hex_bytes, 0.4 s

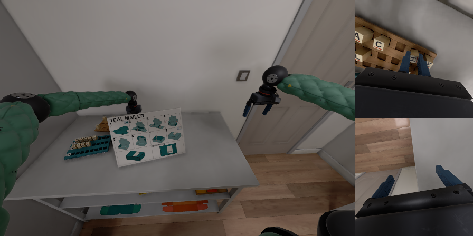R 428 396 521, 0 100 0, -99 0 -15, 110. L -345 634 770, 0 100 0, 99 0 16, 19. Base. Camera 1477, 0 63 77, 100 0 0

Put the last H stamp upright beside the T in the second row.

7FB8038018008008000007B17A45C08057FC91EEB1800800800
